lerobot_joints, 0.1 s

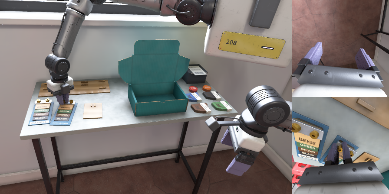R joints -11 98 -53 84 117 -30 93, 212 -710 834, 0 -1 -100, -89 46 0, 14. L joints 54 14 -68 104 -121 99 -7, 441 -34 963, 2 -16 -99, -100 -9 0, 94. Torso joints 399. Base. Camera 900 -199 1395, -82 -16 -54, -25 97 8
{"right_j1.pos": -10.5, "right_j2.pos": 98.2, "right_j3.pos": -52.5, "right_j4.pos": 84.1, "right_j5.pos": 116.7, "right_j6.pos": -30.1, "right_j7.pos": 92.7, "right_grip.pos": 15, "left_j1.pos": 54.1, "left_j2.pos": 13.8, "left_j3.pos": -67.7, "left_j4.pos": 104.1, "left_j5.pos": -121.4, "left_j6.pos": 99.2, "left_j7.pos": -6.7, "left_grip.pos": 100, "t1.pos": 398.5, "forward.pos": 0.0, "left.pos": 0.0, "turn_left.pos": 0.0}

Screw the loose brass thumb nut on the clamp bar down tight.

{"right_j1.pos": -10.5, "right_j2.pos": 98.2, "right_j3.pos": -52.5, "right_j4.pos": 84.1, "right_j5.pos": 116.6, "right_j6.pos": -30.0, "right_j7.pos": 92.8, "right_grip.pos": 31, "left_j1.pos": 54.1, "left_j2.pos": 13.7, "left_j3.pos": -67.7, "left_j4.pos": 104.1, "left_j5.pos": -121.5, "left_j6.pos": 99.1, "left_j7.pos": -6.7, "left_grip.pos": 100, "t1.pos": 398.5, "forward.pos": 0.2, "left.pos": 0.1, "turn_left.pos": 0.0}
